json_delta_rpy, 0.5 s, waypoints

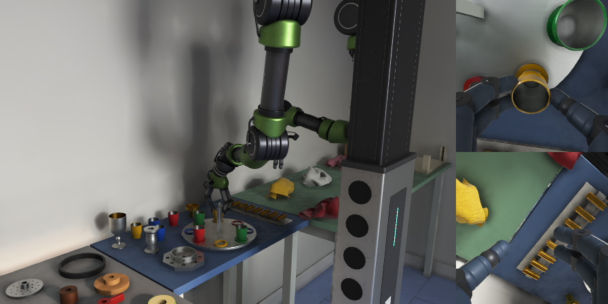R 413 -278 1003, 0 0 -100, -65 76 0, 47, tips 0 -33 146, 12 31 147, -12 31 147. L 479 15 860, -3 0 -100, 100 5 -3, 31, tips 0 25 145, 12 -23 146, -12 -24 146. Base. Camera -530 1118 1410, 64 -74 -21, -75 -66 1

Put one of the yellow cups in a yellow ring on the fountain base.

{"right": {"position": {"x": 0.4, "y": -0.3, "z": -0.2}, "thumb": {"thumb_x": 0.0, "thumb_y": -0.1, "thumb_z": 0.0}, "index": {"index_x": 0.0, "index_y": 0.5, "index_z": 0.0}, "middle": {"middle_x": 0.0, "middle_y": 0.1, "middle_z": -0.1}}, "left": {"position": {"x": 0.7, "y": 0.2, "z": 0.3}, "grip": 0.35, "thumb": {"thumb_x": 0.0, "thumb_y": 7.8, "thumb_z": 0.3}, "index": {"index_x": 0.0, "index_y": -7.9, "index_z": 0.3}, "middle": {"middle_x": 0.0, "middle_y": -7.8, "middle_z": 0.2}}}
